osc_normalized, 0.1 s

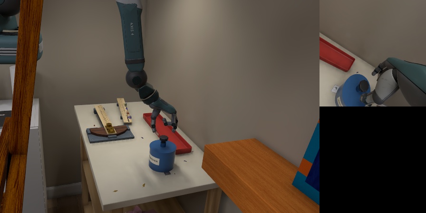R 573 -124 163, 2 -1 -100, 96 -26 2, 40, tips 15 9 124, 15 84 126, 7 43 74. Camera 166 -987 618, 38 86 -36, 92 -37 8

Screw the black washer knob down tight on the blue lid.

[-0.020, 0.005, 0.089, -0.022, -0.092, 0.000, 0.18, 0.000, 0.000, 0.000, 0.000, 0.000, 0.000, 0.000, 0.000, 0.000]
